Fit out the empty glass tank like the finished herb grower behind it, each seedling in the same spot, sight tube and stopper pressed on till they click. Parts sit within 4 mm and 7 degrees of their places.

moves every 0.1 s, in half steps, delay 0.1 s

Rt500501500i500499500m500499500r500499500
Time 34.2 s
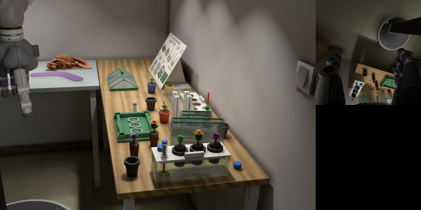C522 R402597494500600500452500588152t500408676i530590678m500590678r470590678e417487583

Rt500509500i500491500m500491500r500491500
R500498500t500512500i500488500m500488500r500488500
Rt500511499i500489499m500489499r500489499
Rt500508499i500490499m500490499r500490499
Rt500507500i500489500m500489500r500489500
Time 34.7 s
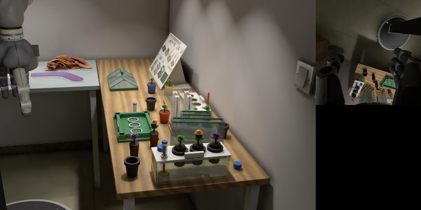C522 R402597494500600500452500588137t500419676i530578678m500578678r470578678e416487583

Rt500507500i500488500m500488500r500488500
Rt500507500i500488500m500488500r500488500
Rt500507500i500488500m500488500r500488500
Rt500508499i500488500m500488500r500488500
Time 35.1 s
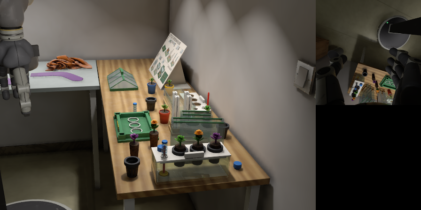C522 R402597494500600500452500588116t500426676i530565678m500565678r470565678e416487583

Rt500508499i500488500m500488500r500488500
Rt500509499i500488500m500488500r500488500 B501500499
Rt500510500i500488500m500488500r500488500 B507500494
Rt500511500i500488500m500488500r500488500 B520500484
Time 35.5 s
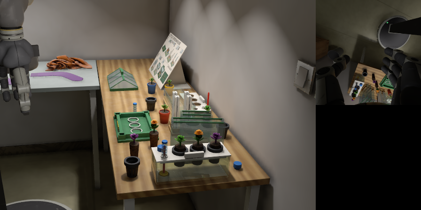C522 R402597494500600500452500588093t500435676i530551678m500551678r470551678e417487583

Rt500511500i500488500m500488500r500488500 B534499472
Rt500511500i500488500m500488500r500488500 B546498462
R502500501t500512500i500488500m500488500r500488500 B554498457
Rt500512500i500489500m500489500r500489500 B558498454
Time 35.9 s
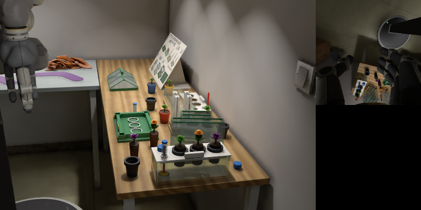C522 R406596495500600500459500591068t500446676i530537678m500537678r470537678e427487583

Rt500512500i500495500m500495500r500495500 B559497452
Rt500512500i500496500m500496500r500496500 B557497453
Rt500512500 B551498460
Rt500512500 B542499468
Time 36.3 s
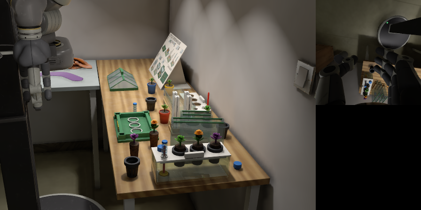C522 R414596497500600500473500596046t500459676i530528678m500528678r470528678e448487581

Rt500508498i500495499m500495499r500495499 B530499476
Rt500502500i500499500m500499500r500499500 B516499486
R498500499t500506498i500497499m500497499r500497499
Rt500517495i500492498m500492498r500492498
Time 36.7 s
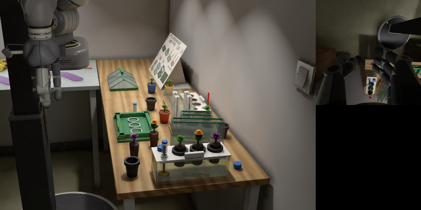C522 R420597498500600500480500598032t500470675i530525678m500525678r470525678e460487579

Rt500502500i500499500m500499500r500499500
Rt500498502i500503501m500503501r500503501
hold
Ri500504501m500504501r500504501
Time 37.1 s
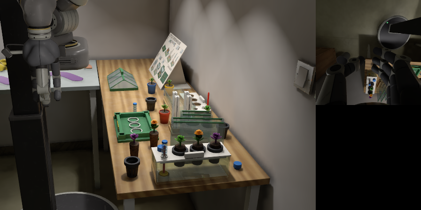C522 R420597498500600500480500598023t500476674i530522677m500522677r470522677e459487579

hold
hold
R526506529499482502500 B500500500
R551510558501464504500
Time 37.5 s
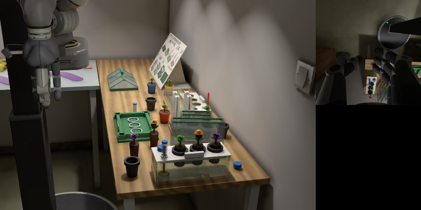C522 R419597498500600500480500598030t500472676i530526678m500526678r470526678e459487579

R567512578500456506500
R570514581500452506500
R570516581500450506500
R570516581500450506500
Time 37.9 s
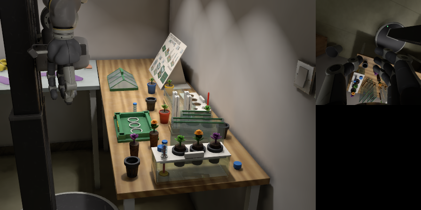C522 R433599513496600499450499587031t500472676i530526678m500526678r470526678e461481596

R572514584498450506500
R572514582498450506500e477480583
R570516581498452506500e473484577
R570516581496452505500e474488574
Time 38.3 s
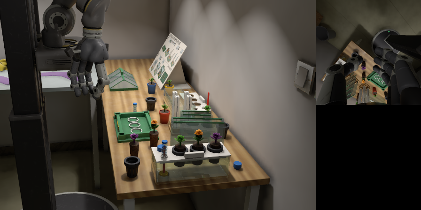C522 R448603531492600495421497561031t500472676i530526678m500526678r470526678e457477616

R572516582496450505500e473490571
R572516584497450503500
R570516583497450503500
R570514581495450503500
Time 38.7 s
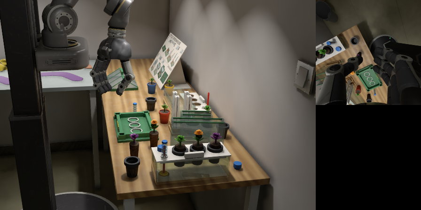C522 R464606549491599488404495528031t500472676i530526678m500526678r470526678e452475631

R570516583495450503500
R570516583496450501500
R570514581496452501500
R570514581494452498500
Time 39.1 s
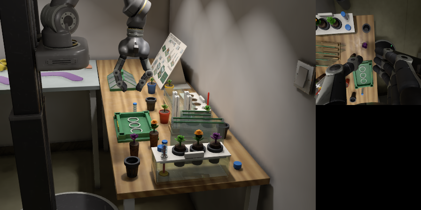C522 R480610568495598481401493490031t500472676i530526678m500526678r470526678e446476644

R570516581494450498500
R569516581494450498500e486500518
R569514581496450499500e489500515
R569514581497450497500e493504517
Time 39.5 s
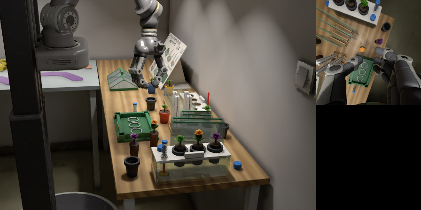C522 R496613585503597475412491454031t500472676i530526678m500526678r470526678e443477652

R569516581495450496500e498506514
R570514581495450496500e503506511
R569514579496450494500
R569516579497450495500
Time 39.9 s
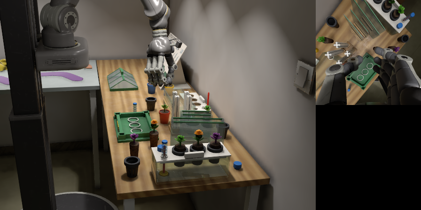C522 R511616604514596475435489425031t500472676i530526678m500526678r470526678e443479656

R569514579497450495500
R569514579497450495500
R567514578498450493500
R570516577498450493500
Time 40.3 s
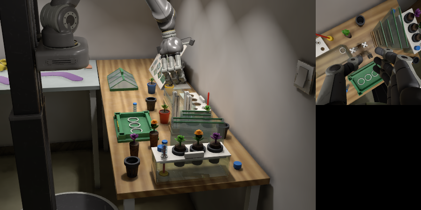C522 R527620622526594479468488406031t500472676i530526678m500526678r470526678e446481657

R570514577498450493500
R570514577500450494500
R570516575501450492500
R571518573501450492500
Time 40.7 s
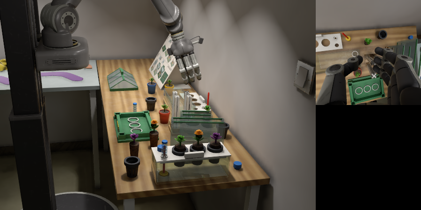C522 R542623640536593489505486401031t500472676i530526678m500526678r470526678e453484655

R570522575502450492500
R567530572502454492500
R561542559504470495500
R547554549503486497500
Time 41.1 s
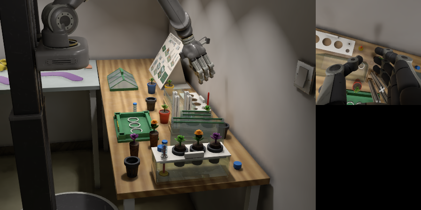C522 R558629657542591503540485410031t500472676i530526678m500526678r470526678e465490648

R527554528
R510544507
R502524494
hold
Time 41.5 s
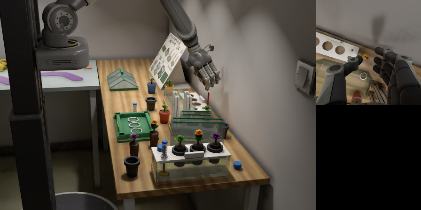C522 R564639665542590507545485412031t500472676i530526678m500526678r470526678e474500649

hold
hold
hold
hold
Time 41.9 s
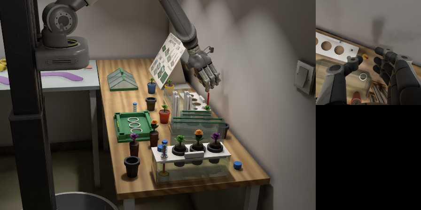C522 R564640664543590507545486412031t500472676i530526678m500526678r470526678e475500649

R500500500
R500512500t500505500i500495500m500495500r500495500
R502532501
R503542499t500505500i500495500m500495500r500495500
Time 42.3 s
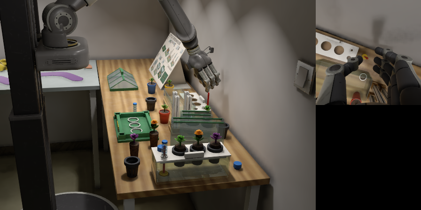C522 R564641664543590507545486412030t500472676i530525678m500525678r470525678e475501649

R502540501t500501500i500499500m500499500r500499500
R500532500500498500500t500510496i500495498m500495498r500495498
R498526499t500503500i500497500m500497500r500497500
R500518500500500500500t500511496i500494498m500494498r500494498
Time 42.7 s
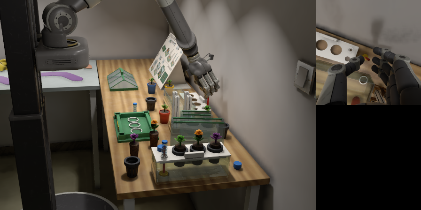C522 R565650664542590507546486412020t500477676i530521678m500521678r470521678e479507649

Rt500519492i500489497m500489497r500489497
Rt500502500i500499500m500499500r500499500
Rt500493504i500503502m500503502r500503502
Rt500488505m500503501
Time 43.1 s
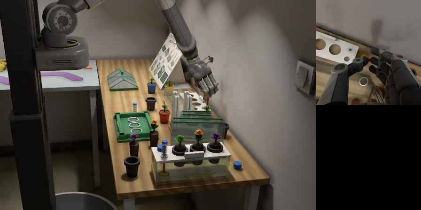C522 R565652664542590507546486412004t500489672i530512676m500516677r470512676e480508649

hold
Rt500496501
Rt500505500i500495500m500495500r500495500
Rm500495500
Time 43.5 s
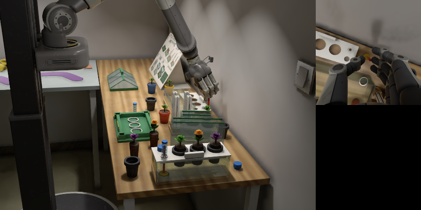C522 R565652664542590507546486412017t500478676i530518678m500519678r470518678e480508649

Ri500494500m500495500r500494500
Rt500506500i500494500m500495500r500494500
Rt500506500i500495500m500495500r500495500
Rt500501500i500498500m500499500r500498500
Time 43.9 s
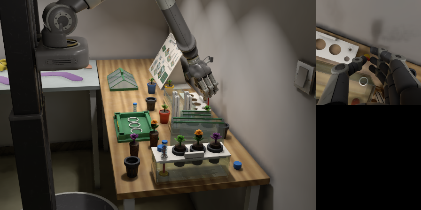C522 R565652664542590507546486412006t500484676i530512678m500514678r470512678e480508649

Rt500503498i500499499m500498499r500499499
Rt500505497i500499499m500496498r500499499
hold
Rt500506498i500498499m500494498r500498499
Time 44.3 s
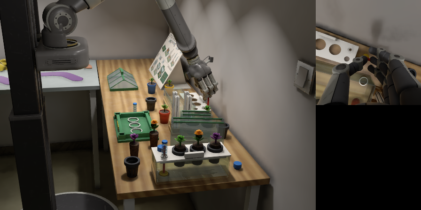C522 R565652664542590507546486412004t500486676i530509678m500514679r470509678e480508649

Rt500505498
hold
hold
R499466497
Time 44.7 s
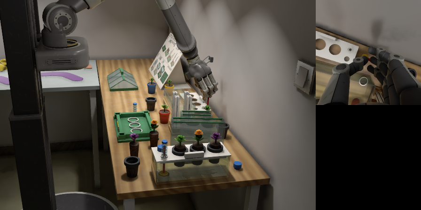C522 R565652664542590507546486412004t500487675i530507677m500514679r470507677e480508649

R497430497
R489412496
R481414494500498500500
R476430488499484502500
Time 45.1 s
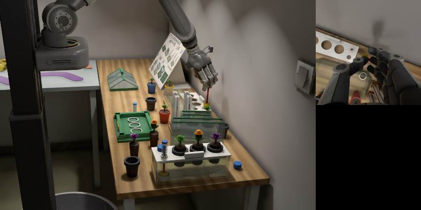C522 R563638663543590508546486412004t500487675i530507677m500514679r470507677e474500648

R471446484499468502500
R469460479500458500500
R466468481502452501500
R462476481502450501500e497480392
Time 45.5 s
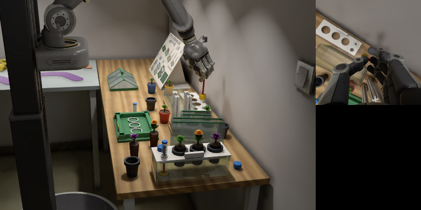C522 R556627660540590517566485426004t500487675i530507677m500514679r470507677e469488633

R461482479502448501500e493486403
R456488480502448501500e495494404
R456490480502448501500e495500404
R453496476502454501500
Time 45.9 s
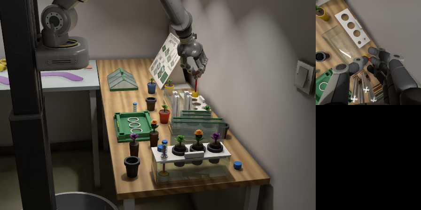C522 R547623656531590531589485457004t500487675i530507677m500514679r470507677e468485612

R451506476502462501500
R466532483502476501500t500504499m500493497
R484564491
R499578496
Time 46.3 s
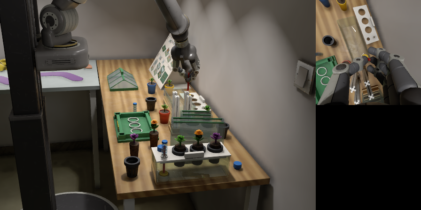C522 R538627652523590538596485479004t500487676i530507677m500514679r470507677e467487597

R506576496
R506560496
R504544495
R503524497
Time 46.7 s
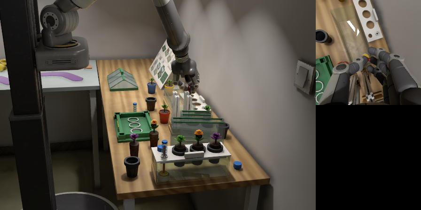C522 R539642651522590538597485479004t500487676i530507677m500514678r470507677e477498594

hold
hold
hold
R500500500
